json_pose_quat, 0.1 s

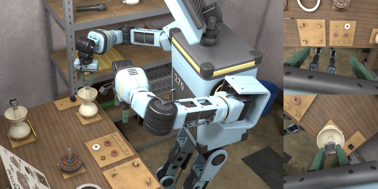R 446 -345 230, 0 0 -100, 93 -37 0, 32. L 367 -2 298, 0 0 -100, 0 -100 0, 110. Base. Camera 689 1052 1199, -29 -75 -59, -95 32 6
{"right": {"position": [0.446, -0.345, 0.230], "rotation": [0.001, 0.828, 0.561, -0.001], "gripper": 0.032}, "left": {"position": [0.367, -0.002, 0.298], "rotation": [0.000, 1.000, 0.000, 0.000], "gripper": 0.110}, "base": [0.000, 0.000, 0.000]}

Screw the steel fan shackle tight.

{"right": {"position": [0.445, -0.344, 0.231], "rotation": [0.000, 0.930, 0.369, -0.001], "gripper": 0.000}}
